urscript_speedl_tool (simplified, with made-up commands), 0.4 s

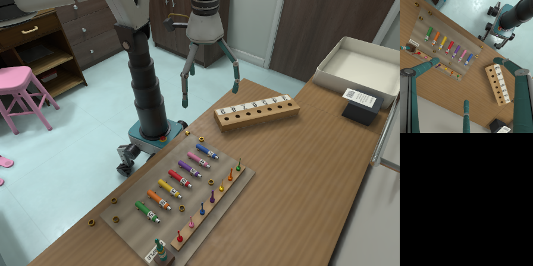R 7 405 539, -1 100 0, 59 0 81, 153, tips 0 -83 200, 72 42 200, -72 42 200. Base. Camera 724, -1 74 67, 100 1 0

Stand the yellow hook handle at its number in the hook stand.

speedl(in_tool([-0.012, -0.081, 0.116, -0.01, -0.01, -0.68]), a=5)
rq_move(80)
set_thumb([0.000, 0.040, 0.000])
set_index([-0.035, -0.018, 0.000])
set_middle([0.035, -0.018, 0.000])
set_base([0.000, 0.000, 0.000])
